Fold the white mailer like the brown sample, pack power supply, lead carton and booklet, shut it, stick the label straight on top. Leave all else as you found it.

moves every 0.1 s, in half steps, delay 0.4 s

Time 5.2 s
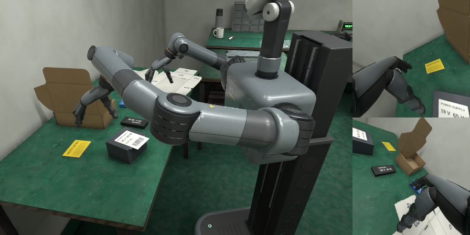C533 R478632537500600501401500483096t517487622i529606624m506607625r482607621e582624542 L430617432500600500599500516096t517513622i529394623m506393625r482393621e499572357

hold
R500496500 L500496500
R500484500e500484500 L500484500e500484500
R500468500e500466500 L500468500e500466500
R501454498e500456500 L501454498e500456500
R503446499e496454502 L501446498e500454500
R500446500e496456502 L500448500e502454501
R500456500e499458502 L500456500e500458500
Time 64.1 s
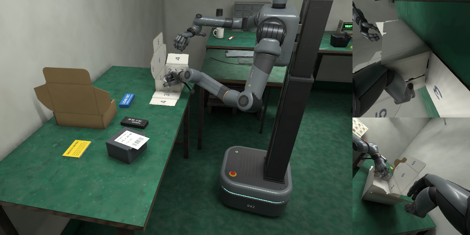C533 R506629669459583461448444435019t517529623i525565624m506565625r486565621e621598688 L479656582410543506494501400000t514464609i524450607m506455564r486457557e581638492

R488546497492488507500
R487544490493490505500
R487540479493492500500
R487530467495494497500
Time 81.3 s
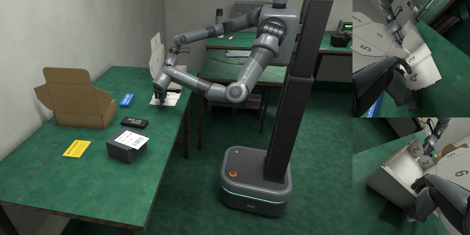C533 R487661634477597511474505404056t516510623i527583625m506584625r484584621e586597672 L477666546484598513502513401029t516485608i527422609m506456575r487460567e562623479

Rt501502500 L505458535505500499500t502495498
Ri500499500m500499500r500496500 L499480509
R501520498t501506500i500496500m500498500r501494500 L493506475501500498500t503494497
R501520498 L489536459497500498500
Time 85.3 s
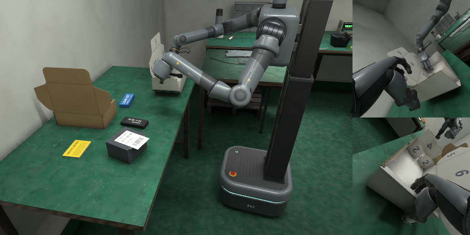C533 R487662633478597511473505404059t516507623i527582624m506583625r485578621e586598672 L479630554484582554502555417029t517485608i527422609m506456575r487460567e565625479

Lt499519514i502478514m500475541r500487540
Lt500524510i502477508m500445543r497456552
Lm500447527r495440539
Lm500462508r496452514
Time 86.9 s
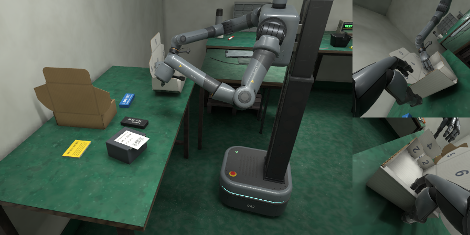C533 R487662634478597511473505404059t516507623i527582624m506583625r485578621e586598672 L480630550481581556503557418067t517495624i528409625m506413625r484413621e568626477

L494508487503496502500t500491500i499512500m500505500r500505500
L494508487t500491500i499510500m500505500r500504500
L495510488500498500500t500494499i500504499m500503499r500502500
L494512490t500501500i500502500m500502500
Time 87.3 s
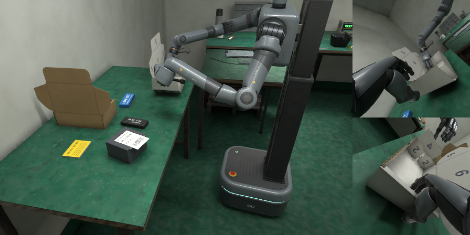C533 R487662634478597511473505404059t516507623i527582624m506583625r485578621e586598672 L480631547479579558505560420040t517482623i526423625m506428625r485429621e570627477

L493512492498500499500t500498500i500502500m500501500
L492512491497500498500t501490498i499506499m500503499
L494512490496500500500t500499500i500502500m500501500
L495514493t500498500i500502500m500501500
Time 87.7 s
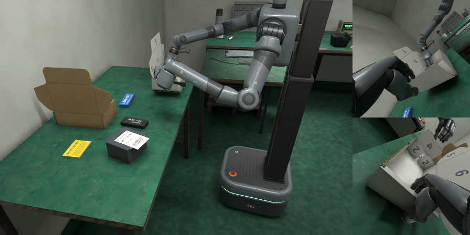C533 R487662634478597511473505404059t516507623i527582624m506583625r485578621e586598672 L479633544477578558506561421023t517473623i525433624m506434624r486434621e572628477

L495516497497500498500t499503502i500498501m500499501
L495518501t500501501
L495518504497502498500
L496520507498502496500
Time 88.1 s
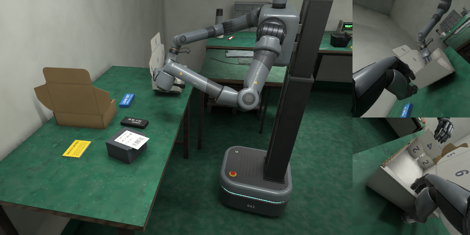C533 R487662634478597511473505404059t516507623i527582624m506583625r485578621e586598672 L479635542477579557506559420017t517469623i525437624m506436624r486435621e572628477

L496518507498502496500
L496520507
L498520508497502498500
L498520511
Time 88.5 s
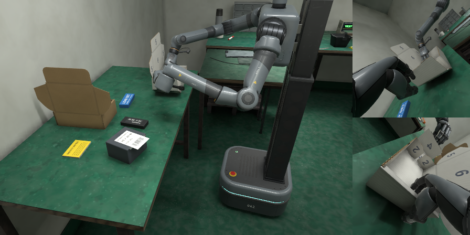C533 R487662634478597511473505404059t516507623i527582624m506583625r485578621e586598672 L478638542479580555506558418019t517471624i525435625m506435625r486435621e571628477

L497516512499502497500
L498516515
L499516518500502496500
L498516520
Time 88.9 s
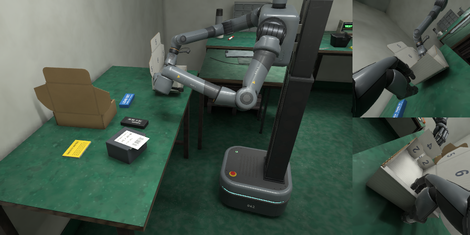C533 R487662634478597511473505404059t516507623i527582624m506583625r485578621e586598672 L478643544481582554506556417019t517471624i525435625m506435625r486435621e570628478

L497514517499502497500
L498510511
hold
hold
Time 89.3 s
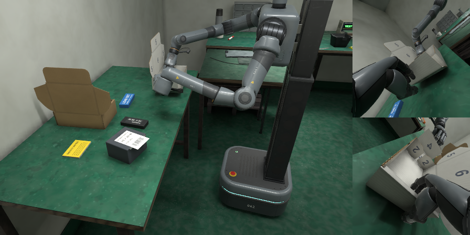C533 R487662634478597511473505404059t516507623i527582624m506583625r485578621e586598672 L478646547484582555506556417019t517471624i525435625m506435625r486435621e569628480

hold
L500510523501502498500
L502514548500506496500
L504500560500508496500
L505480563500508496500
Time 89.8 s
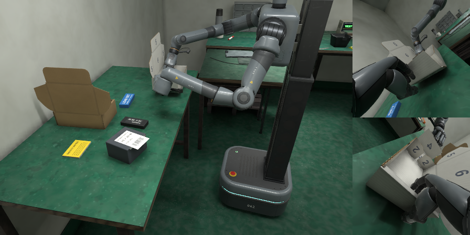C533 R487662634478597511473505404059t516507623i527582624m506583625r485578621e586598672 L479647549484582554506556417019t517471624i525435625m506435625r486435621e569629481

L507478567501510494500
L506484569500512493500i500499500
L506496566495512493500
L505508559491512495500
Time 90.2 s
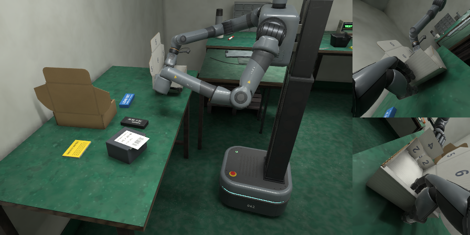C533 R487662634478597511473505404059t516507623i527582624m506583625r485578621e586598672 L480648557488582555504556417019t517471624i525435625m506435625r486435621e567629484

L510518550486512496500i500499500
L515524541478512499500
L512528530468510502500m500498501
L503530518464506507500
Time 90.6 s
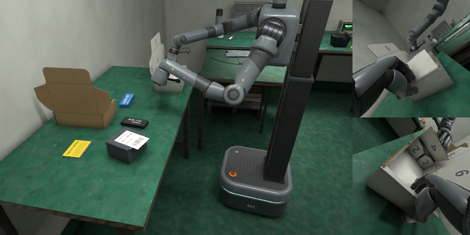C533 R487662634478597511473505404059t516507623i527582624m506583625r485578621e586598672 L482643570496583555500555417019t517471624i525435625m506435625r486435621e560628489

L496522507471504511500m500500501
L495518501478502510500i500501500
L495516501481502510500i500501500
L495516501482502511500
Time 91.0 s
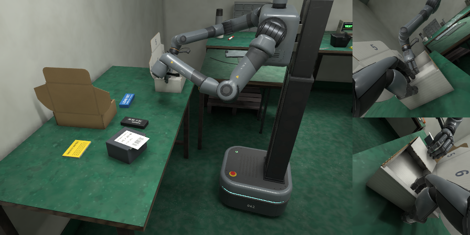C533 R487662634478597511473505404059t516507623i527582624m506583625r485578621e586598672 L485647579500592539492539408020t517471624i525435625m506434624r486435621e553624493

L496520502481502512500m500501500
L496522502482502515500m500502500
L495520501483502518500t500499499
L495522501483504518500i500502500m500502499
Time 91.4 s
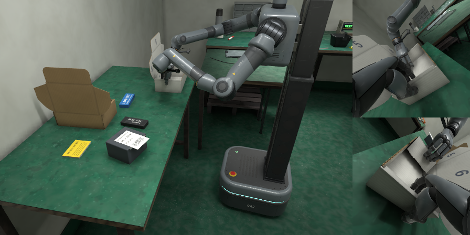C533 R487662634478597511473505404059t516507623i527582624m506583625r485578621e586598672 L485649580494597525488525404021t517472624i525434625m506434625r486435621e551623493

L493528500485504521500t499499499m500501499
L493532500489502526500
L492534498496500528500i500503499
L493532496501500526500t501495499i499506498m500502499r500503500
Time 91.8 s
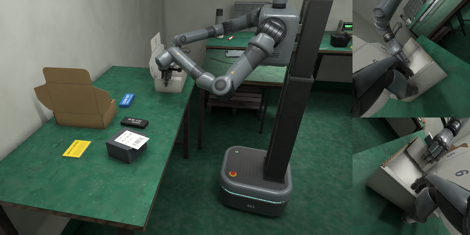C533 R487662634478597511473505404059t516507623i527582624m506583625r485578621e586598672 L484652580484598513485511402021t517472624i525434625m506435625r486435621e550622493

L495522493504500516500t503481495i499513496m500505498r501506500
L496512491509500505500t504469489i498519494m500509497
L494508490509500501500t505467486i498521493m500509497
L495504493508500498500i498520493m500509497r500506498
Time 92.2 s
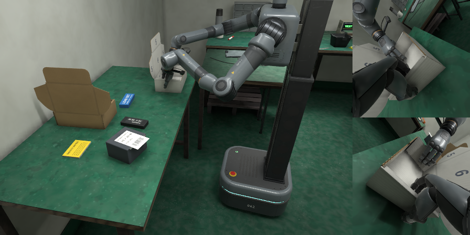C533 R487662634478597511473505404059t516507623i527583624m506583625r485578621e586598672 L483656581466594507482501402022t516473623i525433625m506435624r486435621e553623492

Li498520492m500510496r501508497
L496502500t506474489
hold
hold
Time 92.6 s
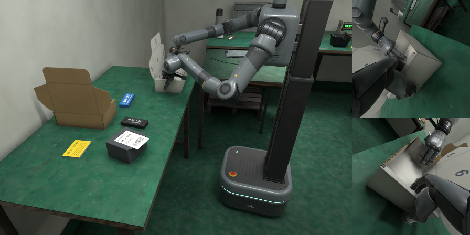C533 R487662633478597511473505404059t516507623i527582624m506583625r485578621e586598672 L483658580460591512482505402012t515465622i525437624m506438624r486439622e557625489

hold
L496504500499500509500t503487495i499510497m500505498r500504499
L493506500498498515500t500501500i500501500m500501500r500501500
L490508501498498520500i500499500m500499500r500499500
L490512501497498521500t500501500i500499500m500498500r500498500
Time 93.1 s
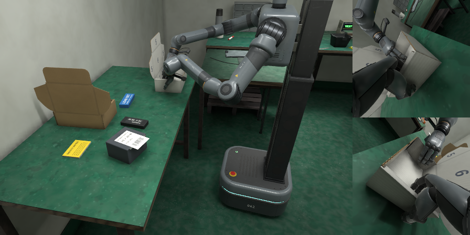C533 R487662634478597511473505404059t516507623i527582624m506583625r485578621e586598672 L483658580461591514481507402009t515464621i525439624m506439624r486439621e557625489

L491516499497498526500i500499500
L493520500496500530500
L495522501494502534500i500501499
L497522501492502534500m500500499
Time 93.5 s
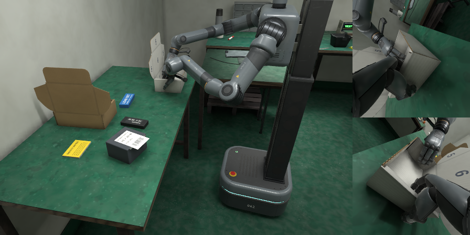C533 R487662634478597511473504404059t516507623i527582624m506583625r485578621e586598672 L482658580452587513481504402013t515467622i525437625m506437624r486439622e559626488

L498528499490500524500i500502499
L498536499491500516500i500502499
L498536496496502511500i500502499
L497532494499502506500t502500501i500500501m500499501r500502499
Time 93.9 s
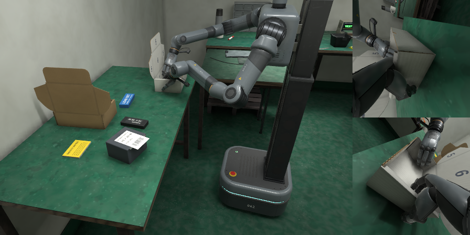C533 R487662634477597511473505404059t516507623i527582624m506583625r485578621e586598672 L480660580432573510481496402016t515467622i525434625m506436624r486437622e565630488

L495520493504500493500t502496500i500502500m500500501
L495506493507500481500t502491498i500504499m500501500
L493496492511500474500t501493499
L495492493511500469500t501496499i500503499r500502500
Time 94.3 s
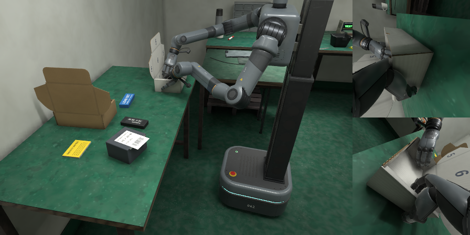C533 R487661634477597511473505404059t516507623i527583624m506583625r485578621e586598672 L480660581427568506482490402018t515470622i525436624m506436623r486437622e566631489

L499490497509502468500t500501500i500502500
L501492498509502468500t500498500i500504499m500501500
L504494498516502472500t501487496i499510497m500504499r500504499
L506494497522502478500t503475490i499515495m500508498r500506498
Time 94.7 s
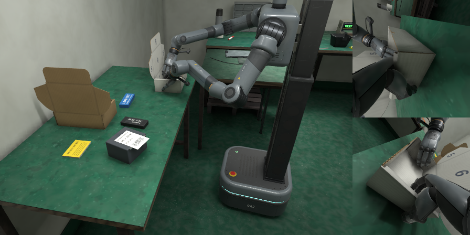C533 R487662633478597511473504404059t516507623i527582624m506583625r485578621e586598672 L480660580438578508482496402014t517466622i525436624m506436624r486439621e562629488

L505496496526500487500t504471486i499516494m500508497r501507497
L500494496527500493500t505471486i499515494m500508497
L499494497521500496500t505472487r501507497
L498496499511500497500i499513495
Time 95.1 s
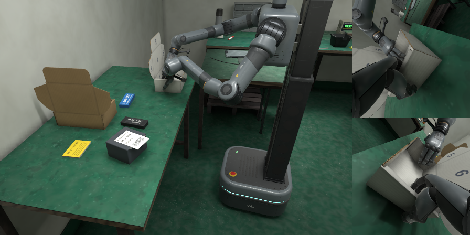C533 R487662633478597511473504404059t516507623i527582624m506583625r485578621e586598672 L481658580457589516482509402012t516466622i525438624m506437624r486439621e558625488

L498498503495500501500t506474488m500508497
L499498506482500503500r501509496
L500500507476500505500
L500500507475498507500
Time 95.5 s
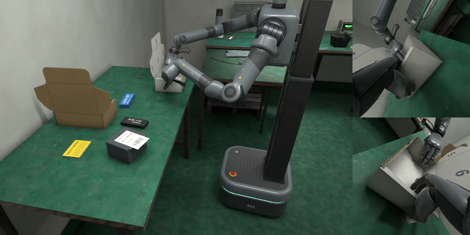C533 R487661633478597510474504404059t516507623i527583624m506583625r485578621e586598672 L482658579464588531482526405004t515462621i524443623m506440623r486438621e561626486

L500500507484498504500
L500500504r500506498
hold
hold
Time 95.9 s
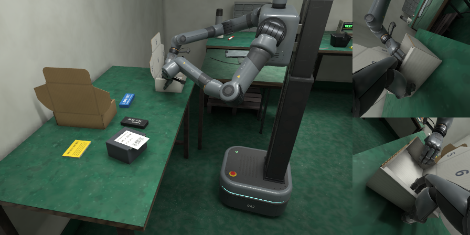C533 R487661633478597510474504404059t516507623i527582624m506583625r485578621e586598672 L482658579462590522482516403004t515462621i524443623m506441623r486440621e558625486

L497504505494500515500t504479491i499509497m500504498r500504498
L494510506490500529500t504484494i500505498m500502499r500504499
L494512506492500537500t503488496i500503499m500501499r500503499
L493518505496498539500t502490497i500502499r500502499
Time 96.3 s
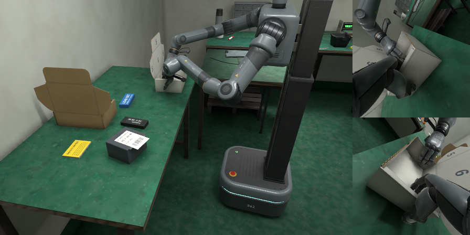C533 R487662633478597510474504404059t516507623i527582624m506583625r485578621e586598672 L482658579461591516482509402004t515462621i524443623m506442623r486441620e557624487

L492522507494500538500t501493498i500502500m500501500
L492526507492502534500t500494498i500501500m500500501e536526509
L494528506492502525500r500501500
L496534502492502518500t500493498m500499500r500498501
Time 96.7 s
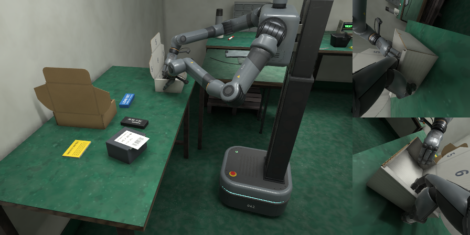C533 R487662633478597511473505404059t516507623i527582624m506583625r485578621e586598672 L481659579443581511481500402005t517463622i525442623m506441623r486442620e560626486

L495538501493502512500
L494540499495502509500t500492498r500499501
hold
hold
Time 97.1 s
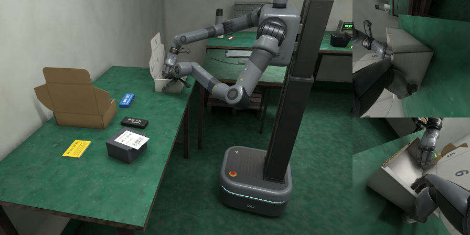C533 R487661633477597511473505404059t516507623i527583624m506583625r485578621e585598671 L480659580427568507482491402009t518467623i525442623m506441624r486443620e566630488

L493536496500502507500
Lr500501500
Lt500492498
L493534496m500499500
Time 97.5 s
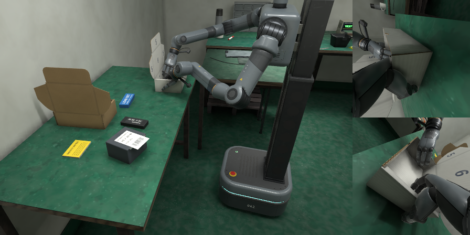C533 R487661633477597511473505404059t516507623i527583624m506583625r485578621e585598671 L480660581427568505482489402010t518468623i525442623m506440623r486441621e565631489

L493522496504502500500t500496499i500497501m500497501r500497500
L493510496509500492500t500503500i501491501m500493501r499491500
L490500497509500484500t500509500i501488501m500490501r499491500
L490492497507500481500t501509500i501490500r499490500
L492492498505500487500i501494500
L495498497
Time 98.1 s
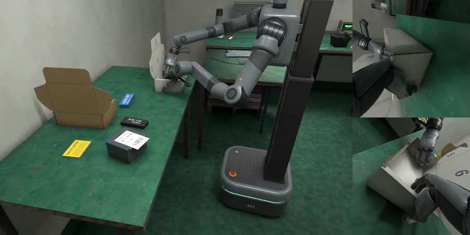C533 R487662633478597511473504404059t516507623i527583624m506583625r485578621e586598671 L481660581430571506482490402012t516468623i525440624m506439624r486441621e565630489

R500520500503500499500 Lt500501500
hold
Li500502500
L498502499499500497500t500498500i500499500m500503500r500502500
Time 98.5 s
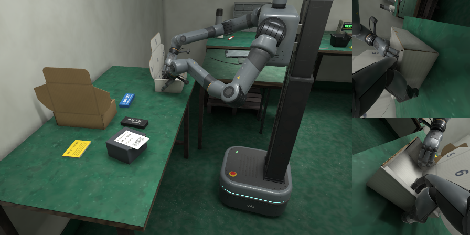C533 R487662633478597511473504404059t516507623i527583624m506583625r485578621e586598672 L480659580438578509482497402033t517477623i526427625m506430625r485429621e561628488

L498500499505500484500t500496500m500505500r500505500
R501520503 L498500499511500474500i500500499m500505500
L501500498512502472500t500497501i500501500m500499500r500505500
L504498498514502476500t500497500i500499500r500504500
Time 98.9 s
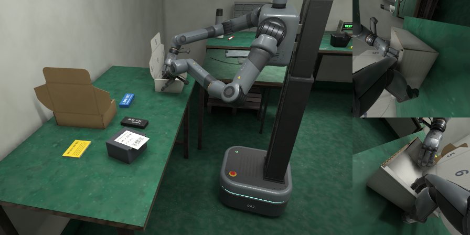C533 R487662633478597510473504404059t516507623i527582624m506583625r485578621e586598671 L480659580438578509482497402033t517478623i526426625m506429625r485429621e561628487

L504498498514502480500t500497500r500504500
L504500498513502482500t500496500r500500499
L500500496518500485500r500500499
L497500494524500491500t499497500
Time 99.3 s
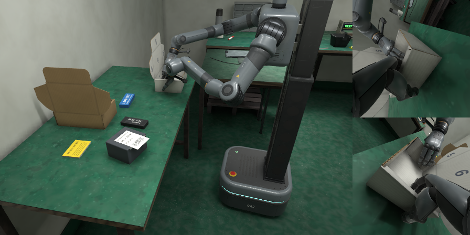C533 R487662633478597510474504404059t516507623i527582624m506583625r485578621e586598672 L481658580452587515481507402029t517474624i526426624m506431625r486434621e559626487

L495502493521500496500t500496500r500501500
Lt500500499m500501499r500501500
L496502500495500501500t501488496i499507499m500505498r500502499
L498504503480500502500t503476490i499515497m500509497r500505499
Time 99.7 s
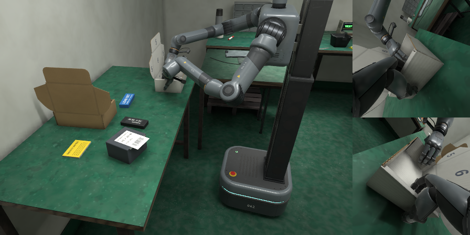C533 R487662633478597510474504404059t516507623i527582624m506583625r485578621e586598672 L483657580463589527482521404026t517470624i526425624m506430625r486433621e559625486

L497504505472498505500t504468485i498519495m500511496r500506498
L499502509475500504500t504473487m500508497r500506499
L500500512485500503500t504476489m500507499r500505499
L501500510i499508498
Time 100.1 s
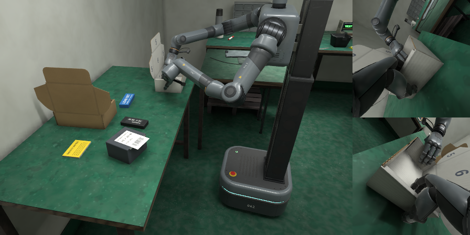C533 R487662633478597510474504404059t516507623i527582624m506583625r485578621e586598672 L482658579463589527482521404014t517463622i525432623m506433623r486433621e559625486

Lt504475488m500507499r500504499
R501520503 L501500510t504474487i499510497m500508498r500505499
L501502510501500503500t504476489i499508498m500507498r500504499
L497506512496500514500t503481493i500505499m500505499
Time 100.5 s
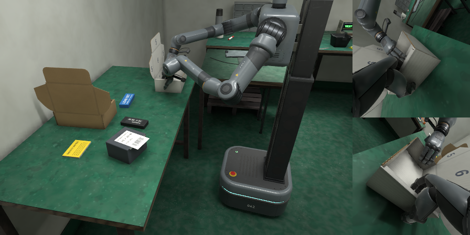C533 R487662633478597510474504404059t516507623i527582624m506583625r485578621e586598672 L482658578460591515482508402004t517459621i525439622m506438623r486437620e556624487

L495512513491500527500t502485494i500502500m500503499
R500520500 L493518512493500535500t502487495i500501500m500502499r500502499
L492522509497500537500t501489496i500499500
L493526512495500536500t501490497m500501500r500501500
